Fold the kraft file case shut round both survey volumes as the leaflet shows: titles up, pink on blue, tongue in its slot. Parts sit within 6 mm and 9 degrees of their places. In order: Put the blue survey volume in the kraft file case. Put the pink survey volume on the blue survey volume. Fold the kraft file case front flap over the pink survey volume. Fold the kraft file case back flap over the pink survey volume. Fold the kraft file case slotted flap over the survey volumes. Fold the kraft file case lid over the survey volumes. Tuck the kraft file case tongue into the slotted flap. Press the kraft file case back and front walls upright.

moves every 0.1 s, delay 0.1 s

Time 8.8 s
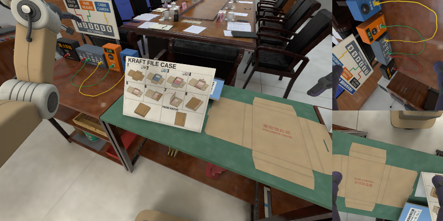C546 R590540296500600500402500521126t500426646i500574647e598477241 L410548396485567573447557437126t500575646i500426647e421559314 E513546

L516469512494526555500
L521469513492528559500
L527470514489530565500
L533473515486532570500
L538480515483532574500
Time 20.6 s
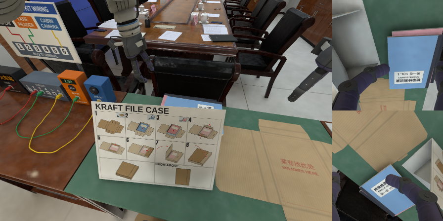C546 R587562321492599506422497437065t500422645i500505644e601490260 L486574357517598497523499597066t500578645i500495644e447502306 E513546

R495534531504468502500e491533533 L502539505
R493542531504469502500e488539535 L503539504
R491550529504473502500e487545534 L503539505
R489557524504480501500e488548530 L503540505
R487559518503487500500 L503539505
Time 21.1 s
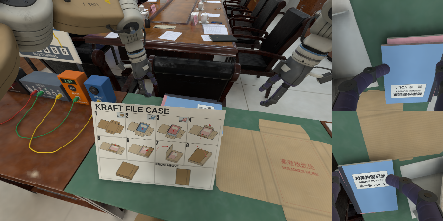C546 R584582337484599505465499406065t500422645i500504644e596507275 L488594361517598497523499597066t500578645i500495644e448514312 E513546

R486560512502494500500 L503539504
R486559507 L502537504
R488549505 L502531503
R491537503501500500500 L501523502
R495520501 L500512500
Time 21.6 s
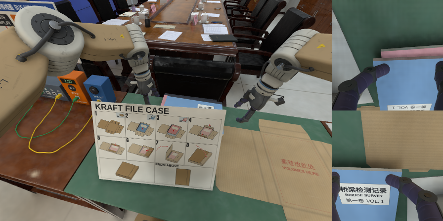C546 R577612344483598504477500403065t500422645i500504644e592527284 L489614364517598497523499597066t500578645i500495644e451528315 E513546

R498506499 L500503499
hold
R499499497
R499501497 L500500497
R496511498 L502510496
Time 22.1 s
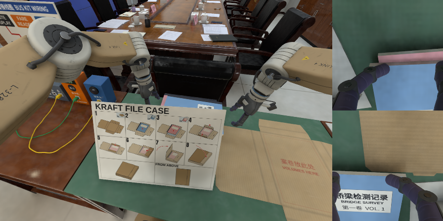C546 R576617345483598505477501403065t500422645i500504644e590531285 L490617365517598498523498597066t500578645i500495644e453531315 E513546

R493521498501501500500 L504521496
R492523499 L505524496499499501500
R493518499 L505519496
R494512499 L505512496
R495508498 L503507496
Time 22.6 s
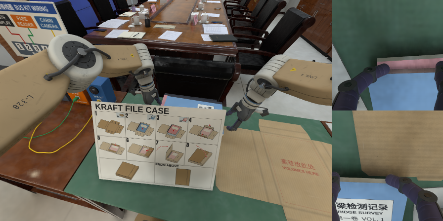C546 R573626345483598506476501403065t500422645i500504644e588537286 L492626364517599497522500598066t500578645i500495644e457538315 E513546

L500502497
L499500497
hold
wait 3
L498498497
R500498497
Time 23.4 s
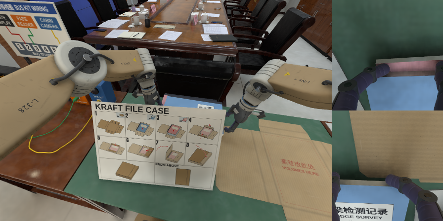C546 R572629345483598506477502403065t500422645i500504644e587539287 L493629364517599497522499598066t500578645i500495644e458540314 E513546

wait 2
R500499497
L499498497
R499499497500499500500 L500498497500501500500
R496498498500498500500 L503498496501502500500
R493498499500498500500 L505498496501502500500
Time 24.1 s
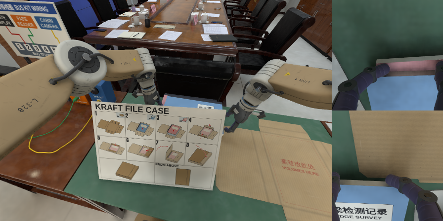C546 R572629345483598506477502403065t500422645i500504644e587539287 L493628364517599497523499597066t500578645i500495644e458540314 E513546

R492498499 L506498496
R492498499t500498499 L506499495
R491498499t500496498 L507499495t500502499
R491498499t500497499 L507498494t500506497
R491496499t500499500 L507496494t500508495i500501499
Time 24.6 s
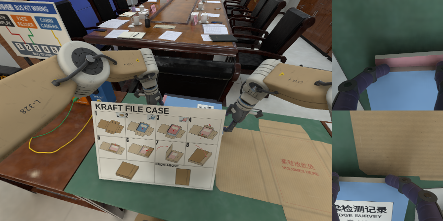C546 R570629346484599505477502403066t500421644i500503644e585540287 L495628364516599498522499597066t500579645i500496644e459540314 E513546

R490491498i500502502 L507491494t500509494i500499500
R490486498t500499500i500504502 L507486494t500508495i500497501
R490482498i500505503 L507483494499502498500t500501500i500497501
R490481498 L507481493t500493504i500498501
R491485498t500505501i500501500 L507484494t500490506
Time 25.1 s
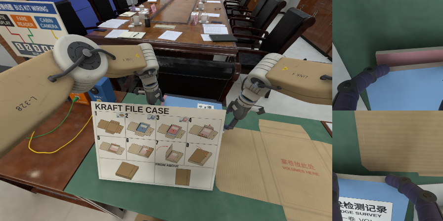C546 R570624346485599505477502403069t500419644i500505645e585537287 L495624364515599498523499597076t500588640i500495644e459537314 E513546

R490491498 Lt500492504i500500501
Ri500499498 Lt500495502i500502500
Rt500499500i500499498 Li500505499
Ri500498498 Li500506498
R491497498i500498499 Li500506497
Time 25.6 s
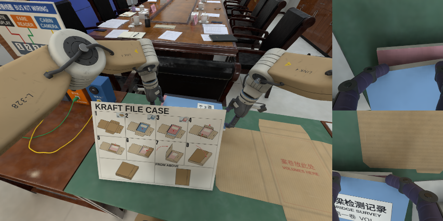C546 R570621346485599505478502403064t500423645i500504643e585534287 L495621364515599497523499597065t500577645i500496645e459535314 E513546

Ri500499501 Lt500501500
Ri500500502 Li500501498
Ri500501503 Li500497500
Ri500502503 Li500493501
R491498499501501501500i500504503 L507498494500499498500i500490503
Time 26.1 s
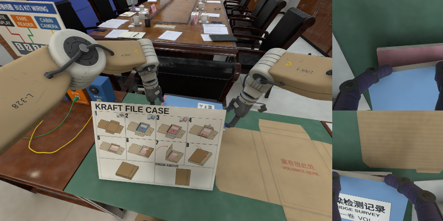C546 R570621346485599505478502403064t500422645i500503645e585534287 L495621364515599497523499597063t500578645i500499642e459535314 E513546

R490499499501503502500i500505502 L508499493500497498500i500489504
R490500499500504502500i500505500 L508500493499496498500i500491505
R490502498499504502500i500504499 L508502494498496499500i500496505
R489505498498502503500i500504498 L508504494497498499500i500501503
R490507499498500503500i500503498 L508507494497500499500i500506501
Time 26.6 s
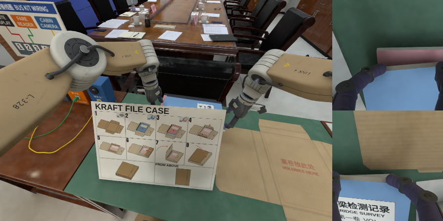C546 R570623346486599505472501404066t500422645i500505644e585535287 L495622364515599497517500599071t500578645i500491647e459536314 E513546

R490507499497500503500i500503500 L508507494496501499500i500509498
R490504499i500503502 L508506493i500508496
R490502498499499502500i500502505 L508502493498501498500i500503496
Ri500502507 L508500492i500495498
Ri500501506 Li500485501
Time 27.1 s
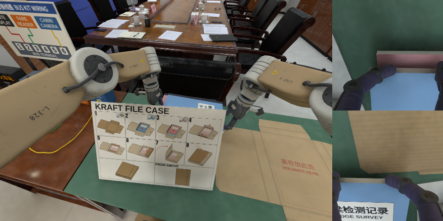C546 R570626346484599501471497404065t500422645i500504643e579541288 L495626363515599493517504599056t500578645i500505640e464542312 E513546

Ri500504506 L508498493i500476505
Ri500506503 Li500471508
Ri500509501 Li500472510
Ri500511498 Li500486508e511513494
Ri500515497 Lt500502499i500504505
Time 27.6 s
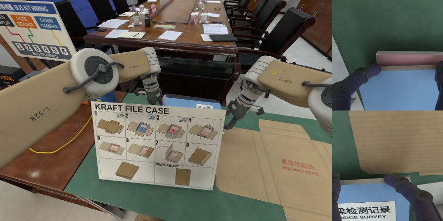C546 R571626346485599501471497404064t500422645i500503646e579541288 L495626364514599493517504599080t500577645i500481646e464542312 E513546

R489499497501500502500i500514496 L509500492500500498500t500505498i500519502
R488500497503500502500i500511498 L508501492502500498500t500508496i500521499
R488502497i500505502 L508502492502500497500t500501500
R489501497503499502500i500494506 L507502493502500497500t500495502
R490500497t500497499i500482502 Lt500493503
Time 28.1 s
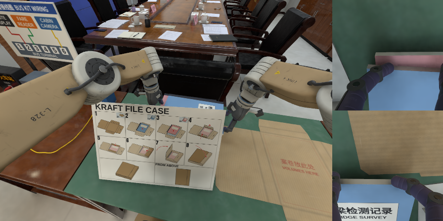C546 R570628346485599504471499404073t500422645i500512641e581540287 L495627364514599496517501599064t500583643i500503647e465544312 E513546

Rt500494497i500482501
Rt500493496i500482499
R499498497500500500500t500501499i500491500 L498498497500500500500
Rt500505502i500503502 Lt500501500
Rt500506503i500517502
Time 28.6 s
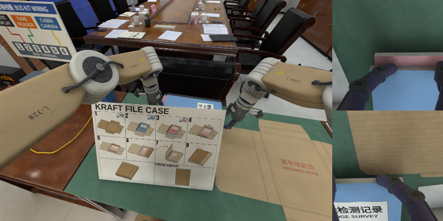C546 R570628346485599505471500404056t500418643i500490644e583540287 L495627364514599497516500599056t500577645i500505646e464544312 E513546

Ri500518500
R499499497i500518499
R501499497i500518497 L498499496
R504499496501498500500i500519500 L495499496501502499500
R507499495501496500500i500514504 L491500494501503499500
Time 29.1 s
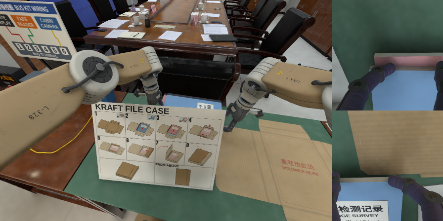C546 R570628346485599505472500404072t500422645i500511641e583540287 L495627364515599497517500599058t500578645i500504647e464544312 E513546

R506499493501495500500i500497504 L489501489500503499500
R504500490500494501500i500488502 L489501485499502499500
R502499490499494502500i500485500 L490500485499501498500
R502499491499495501500 L492499487
hold
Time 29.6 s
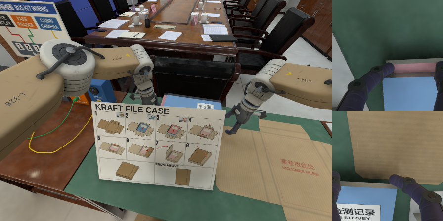C546 R573628343483598503481500402069t500423645i500508645e588539286 L491628360517598497520500598059t500578645i500502648e452540316 E513546

R500499496500499500500
hold
Ri500499500 L499499497
L499499497500501500500
hold
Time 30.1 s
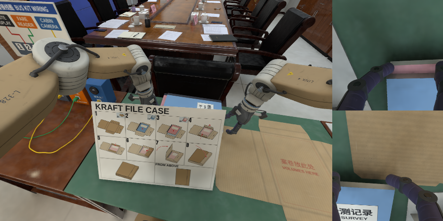C546 R573628343483598503483500401065t500422645i500505644e589538286 L490628359517598496520500598059t500578645i500502648e449540316 E513546

L499498498
R500499498 L499499499499500500500
R499499500 L500499501498501501500
R498499502 L503499504498502501500
R497499503499501500500 L504498505498503501500
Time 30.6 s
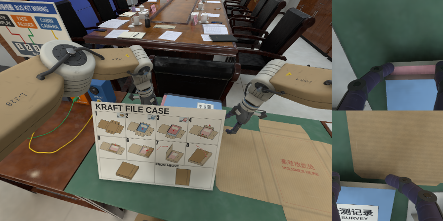C546 R573629344483598503483500401065t500422645i500504644e588539286 L490629360517598494522502597059t500578645i500502648e452540316 E513546

R497499502 L504496504498503501500e533519487
R497499500 L504496500e522515490
R498499498
L500499496
hold
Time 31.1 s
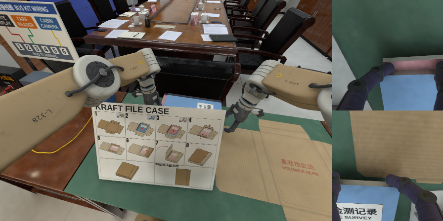C546 R571629345483598502482499402065t500422645i500504644e583541287 L492628362515598491525505597059t500578645i500502648e464546312 E513546

R499498497
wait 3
L498498496
L498498495
R499498496
hold
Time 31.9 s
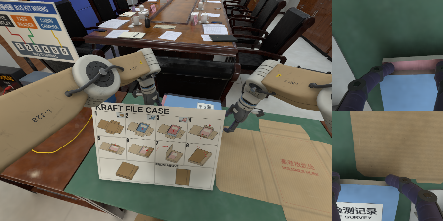C546 R571629345483598502482499402065t500422645i500504644e583541287 L492628362515598491525505597059t500578645i500502648e464546312 E513546

Rt500499499
R500499497t500495498
R498499497t500492496 L500499496
R495499498 L503499495
R493499498t500501500 L505499495
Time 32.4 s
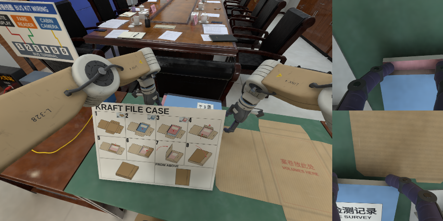C546 R571629345483598502482499402070t500418643i500504644e583541287 L492628361515598491525505597059t500578645i500502648e464546312 E513546

R492498499t500503502 L506499495
R491498498t500506503 L506499495t500504498
R491498498t500506504 L506498494500502499500t500507496
Rt500508503 Lt500510494
R492499497t500508503i500499499 Lt500511493
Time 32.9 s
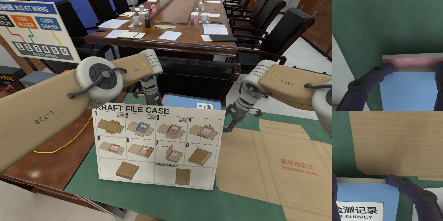C546 R570629346484599502479499402070t500418644i500505645e581542288 L494628361515599492523505597060t500579645i500503647e465546312 E513546

Lt500511493
Rt500507502i500497498
Rt500504502i500495497 Lt500501500
R491499493500496502500t500503502i500494497 L504498492t500491506
R490498490 L503498489
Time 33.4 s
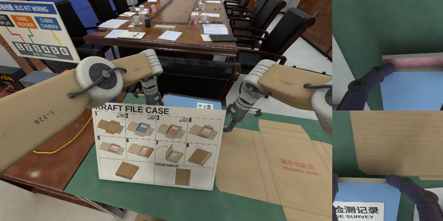C546 R570629346484599503479499402069t500420643i500506644e581542288 L494628361514599492523505597070t500589638i500503647e465546311 E513546

R488498486 L500499484500502498500t500488506
R486497481 L497500477t500484507
R484497478 L494499473498503499500t500482507
R483497477 L493498471498503499500t500484506
R484498478 L494499473t500490504e468496506
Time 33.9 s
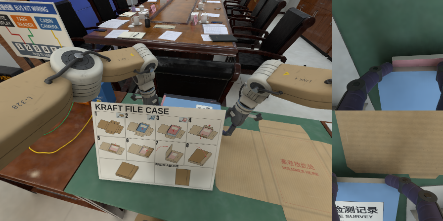C546 R567629340484599503479499402068t500419643i500504643e589538286 L491628356515599493523503597062t500578645i500500648e454543315 E513546

R486498482 L496500476t500495503
R489498487t500502501i500501501 L499500482t500495503
R491498491i500501502 L501500487
Rt500501500i500502502 L502500490
R493498497t500499500i500502502
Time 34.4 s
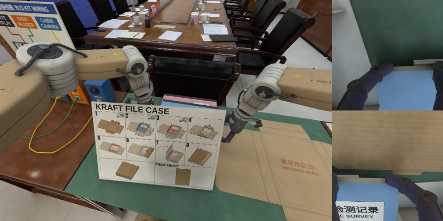C546 R564629333483599503479499402068t500419644i500504644e596536284 L488628349515599493522503597058t500576647i500501648e441541318 E513546

hold
hold
R498499498 L500501495
R502499497 L496500496
R505498496t500506502i500501499 L493499497t500503498
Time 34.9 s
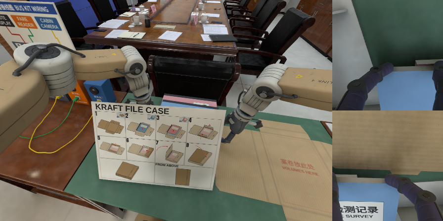C546 R564629332483599502480499402069t500418644i500504645e596536284 L488628349515599493523503597057t500575647i500501648e440541318 E513546

R507497498t500505501 L492498500t500513493
R507496506t500505501 L496498507500501499500t500514493
R504497508t500501500 L499498508t500503499
Rt500499500 Lt500496502
Lt500494503
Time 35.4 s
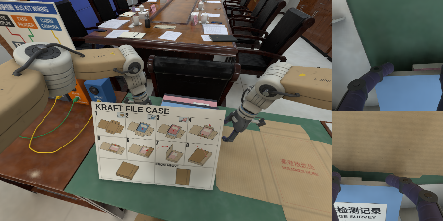C546 R567628334482598502482499402064t500424645i500505644e596536284 L486628351517598492525504597066t500584642i500501648e440541318 E513546

Lt500496502
R501498499 L499498499
R504498502500502499500 L498497505501498500500
R507498508500503499500 L498497512502496500500
R509498519 L501498521502496499500
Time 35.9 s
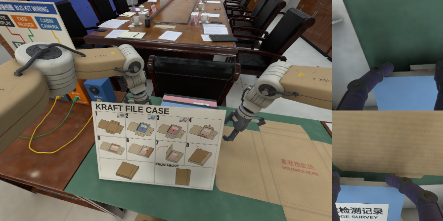C546 R567628335483598502481499402066t500422645i500505644e596536284 L485628352517598492524504597060t500578645i500501648e441541318 E513546

R509498526501501500500 L503499527502498498500
R506497526 L504499525502499497500
R504497520 L505497519
R501496510 L503496509
R500497501502500499500
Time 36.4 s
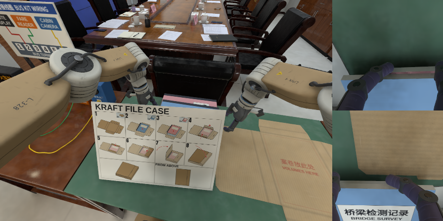C546 R571628346483598502479499402066t500422645i500505644e581542287 L487628364520598495521501598060t500578645i500501648e456545315 E513546

hold
L498499497501500500500
R500499497500500500500
hold
hold
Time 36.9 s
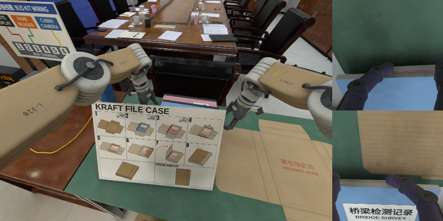C546 R571627348483599504479500402066t500422645i500505644e580543288 L487627366520598496521500598060t500578645i500501648e459546314 E513546

R500498496 Li500499500
Li500487504
Li500462507
Lt500499500i500444503
Li500438495
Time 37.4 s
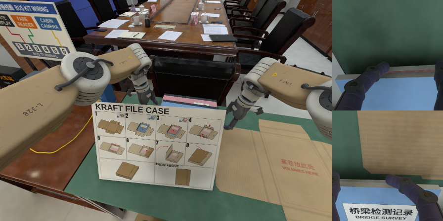C546 R571627348483599504479500402066t500422645i500505644e579543288 L487627366520598496521500598072t500578645i500489652e459546314 E513546

Lt500499500i500456492
hold
hold
hold
Rt500510502i500521502 Lt500499500
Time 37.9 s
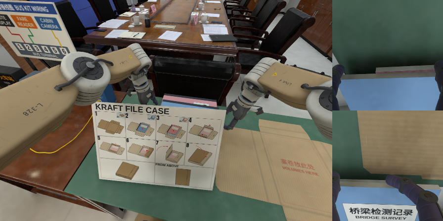C546 R571627348483599504479500402066t500422645i500505644e579543288 L487627366520598496521500598126t500576646i500427647e459546314 E513546

Rt500518501i500544504
Rt500507500i500560502
Rt500495499i500546501 Lt500499500
Rt500492500i500527498
Rt500496501i500514498
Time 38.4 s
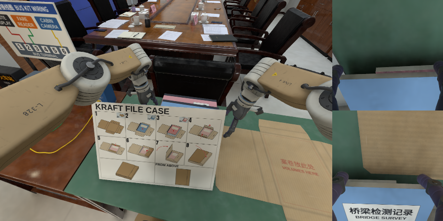C546 R571627348483599504479500402110t500432646i500559649e579543288 L487627366520598496521500598126t500575646i500427647e459546314 E513546

Rt500498500i500508498
Rt500497500
Rt500496499
Rt500499500i500501500
R499499496 L500499495
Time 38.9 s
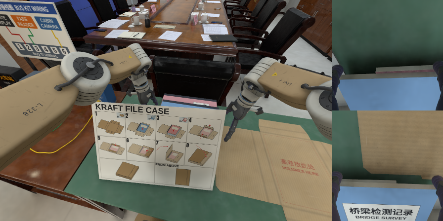C546 R571627348483599504479500402126t500425646i500573646e579543288 L487627366520598496521500598126t500574646i500427647e459546314 E513546

R497501496t500501500 L502500493
R495502496 L504502492
R494502496 L504502493500500499500
R495500497 L504501494
R497499497
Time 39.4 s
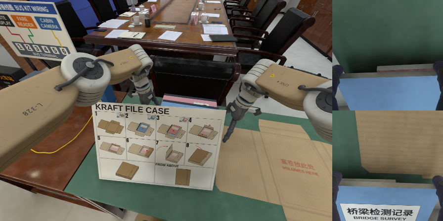C546 R569629348483599504479500402126t500425646i500574646e579544288 L489629365520598496521500598126t500574646i500426647e459546314 E513546

hold
R500498496500500501500
R500498496
hold
hold
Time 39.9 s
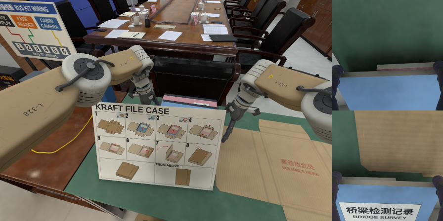C546 R569629348483598503479500402126t500425646i500574646e578544288 L490629364521598495521500598126t500574646i500426647e459546314 E513546

hold
R498498497 L500498496
R495498497 L503498495
R493499497 L506498495
R493499498 L507498494
R492498498 L506498494
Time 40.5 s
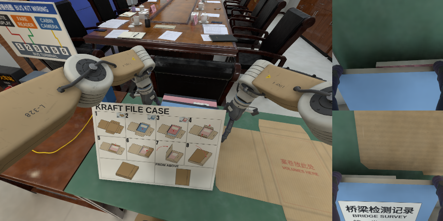C546 R567629348483598503479500402126t500425646i500574646e577544288 L491629364520598496521500598126t500574646i500426647e460546313 E513546

R491498498 L507498494
R491497497 L507497494500500499500
R491495497 L507495493t500501500
R491491497 L507491493
R491486496 L507486493
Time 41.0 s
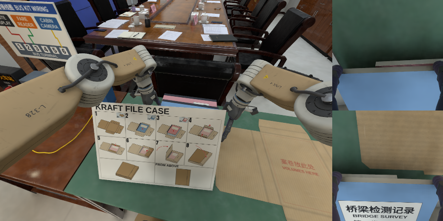C546 R567628348484599503479500402126t500425646i500574646e576545288 L491628364519598496521500598126t500574646i500426647e461546313 E513546

R491482496i500500501 L507481493t500501500
R491479496 L507478493
R491482497 L507483493
L507490493
hold
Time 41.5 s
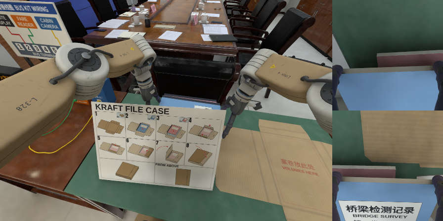C546 R567621348484599503479500402126t500426646i500574647e577539288 L491621365519598496521500598126t500574646i500426647e460541314 E513546

hold
B500499500
Ri500500499 Lt500502499 B500494500
B500484500
B500471500
R496498496 B500460500
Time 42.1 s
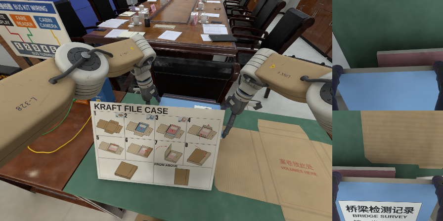C546 R567621348484599503479500402126t500425646i500574647e578539287 L492621364519598496521500598126t500574646i500426647e461541313 E513546

B500451500
B501443499
Ri500499500 B501437499
B501432499
Rt500501500 Li500499500 B500430500
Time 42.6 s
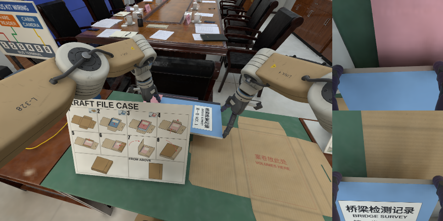C546 R567621348484599503479500402126t500425646i500574646e578539288 L492621364519598496521500598126t500575646i500426647e460541313 E513546

Ri500499501 B500430499
B500432499
B501435499
B501441500
B500450500
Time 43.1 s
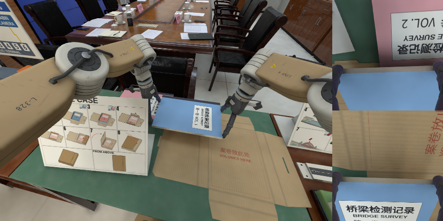C546 R567621348484599503479500402126t500426646i500574646e577539288 L491621364519598496521500598126t500575646i500426647e460541314 E513546

B500459500
Li500499499 B500470499
B500482499
hold
hold
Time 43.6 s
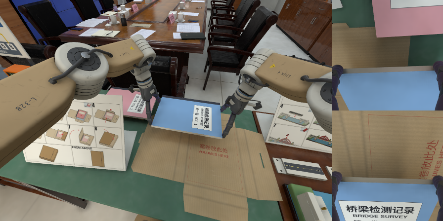C546 R566621349484599503479500402126t500426646i500574646e575539288 L490621364519598496521500598126t500575646i500426647e458541314 E513546

Li500499500
hold
Rt500500501
Ri500498501
hold
